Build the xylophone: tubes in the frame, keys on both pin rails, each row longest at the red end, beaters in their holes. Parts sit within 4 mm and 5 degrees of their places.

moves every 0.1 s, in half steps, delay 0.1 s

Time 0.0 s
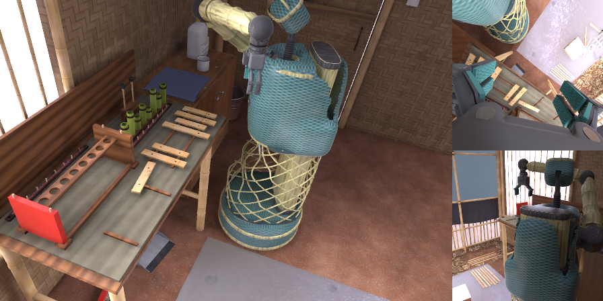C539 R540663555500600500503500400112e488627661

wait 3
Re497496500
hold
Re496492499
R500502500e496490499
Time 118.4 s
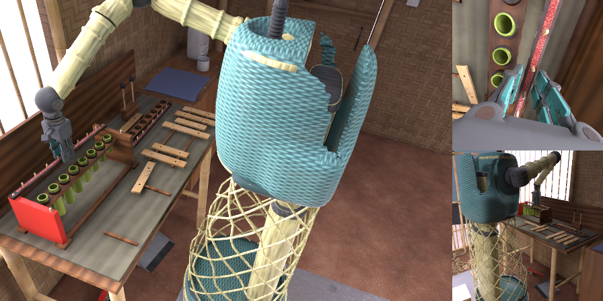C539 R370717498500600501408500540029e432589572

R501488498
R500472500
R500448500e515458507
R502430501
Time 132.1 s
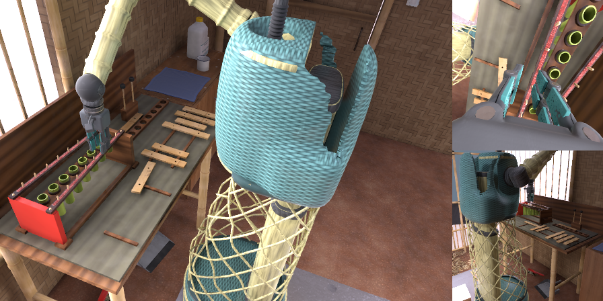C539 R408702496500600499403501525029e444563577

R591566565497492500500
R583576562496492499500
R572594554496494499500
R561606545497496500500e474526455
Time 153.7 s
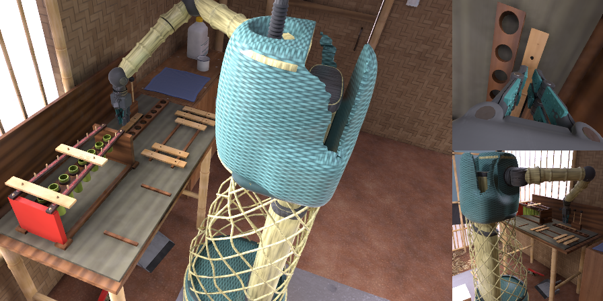C539 R400750601502600501406501534013e476622659

R501502498
hold
R500502500500500500533
hold
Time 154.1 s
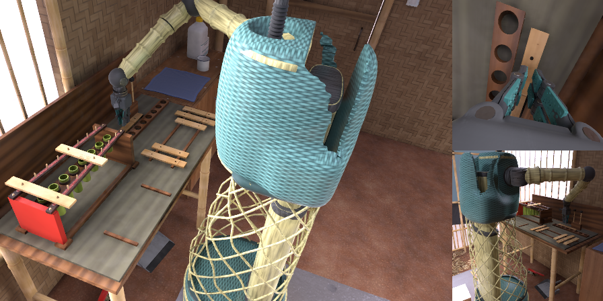C539 R400750601501600501406501534013e476622659

hold
hold
R501504498
R501512498
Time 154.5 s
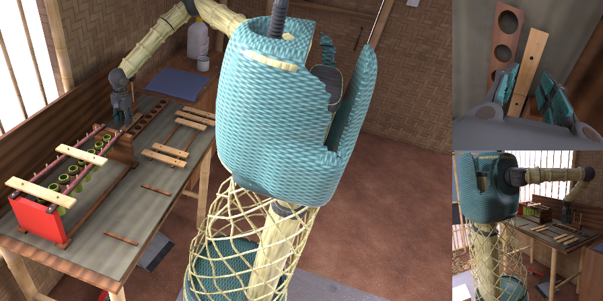C539 R400750601501600501406501534046e476622659

R500520500
R500526500
R502526501
R502524501
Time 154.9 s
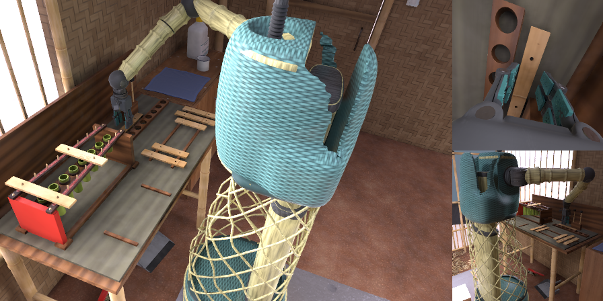C539 R400754601501600501406501534046e475624659

R500520500
R500520497
R500518497
R501512498
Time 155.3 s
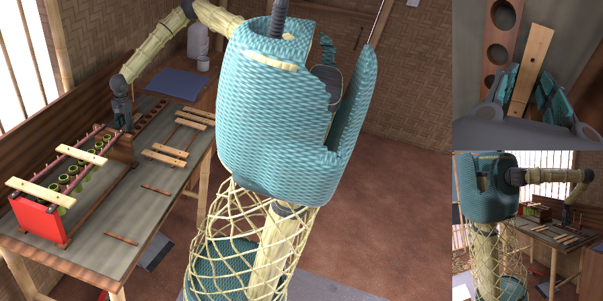C539 R400758602501600501406501534046e474626658

hold
hold
R501502498500500500485
R504502498
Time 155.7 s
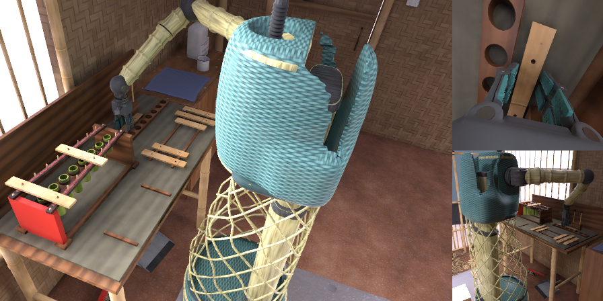C539 R400759602501600501406501534045e474627658

hold
R501498498
R500488497
R498474499500500500492
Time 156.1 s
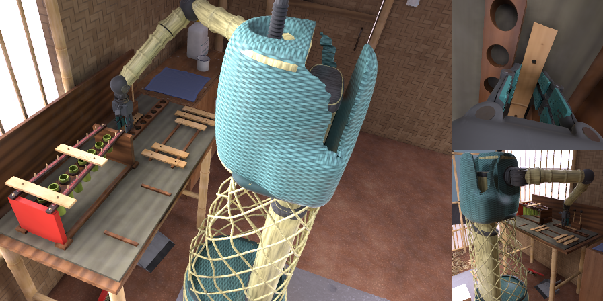C539 R401759601501600501406501534035e474627658

R500450500e520470513
R500424500e525458517
R501402498
R498386496
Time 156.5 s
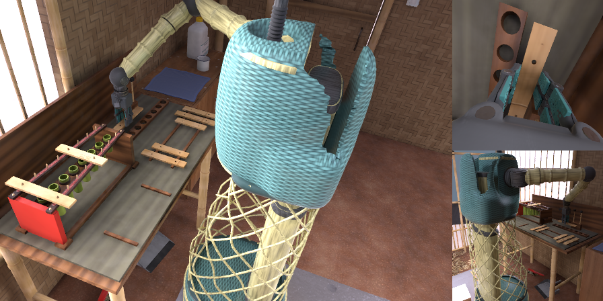C539 R400746602501600501406501534035e477622660

R499396482501502498500
R492400468501506498500
R488412450501512498500
R483422434500516500500
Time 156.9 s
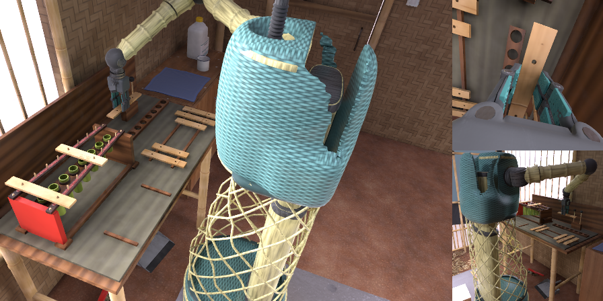C539 R399723597501600501407500537035e481609661

R479434416500520500500e466464466
R474442399500526500500
R473456391500532500500
R470464385498536499500
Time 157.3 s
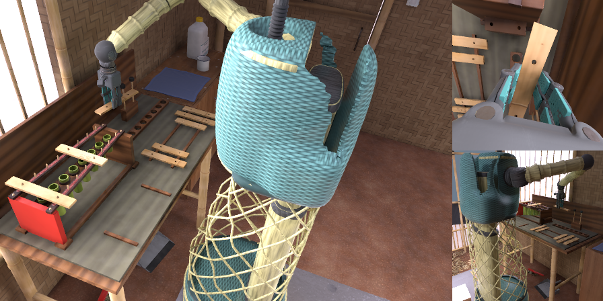C539 R394708575501600501417500556035e470599650

R470472383500540500500
R471480381500542500500
R471486381499544502500
R469488380499546502500
